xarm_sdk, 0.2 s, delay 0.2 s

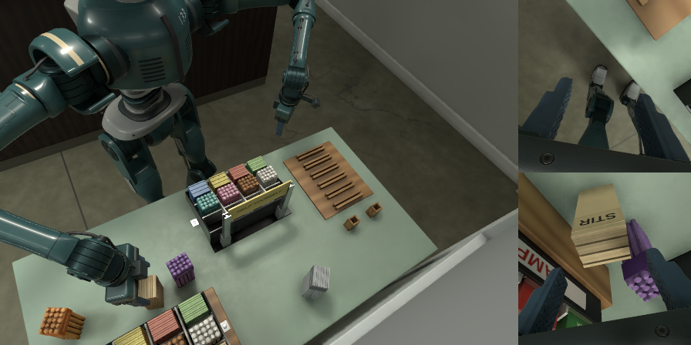R 408 -420 172, 17 18 -97, -72 69 0, 76. L 373 245 121, -1 0 -100, 21 -98 -1, 60. Base. Camera 668 -465 957, -24 49 -83, 81 58 10
right.set_servo_cartesian([407.6, -419.7, 171.6, -180.0, 14.3, -134.0])
right.set_gripper_position(589)
left.set_servo_cartesian([372.8, 245.1, 120.6, -179.7, 0.4, 12.3])
left.set_gripper_position(466)
base.move(0.0, 0.0, 0.0)

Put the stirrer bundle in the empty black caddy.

right.set_servo_cartesian([407.1, -420.1, 142.5, -180.0, 14.3, -134.0])
left.set_servo_cartesian([372.6, 245.0, 120.7, -179.7, 0.4, 12.3])
base.move(0.0, 0.1, 0.0)
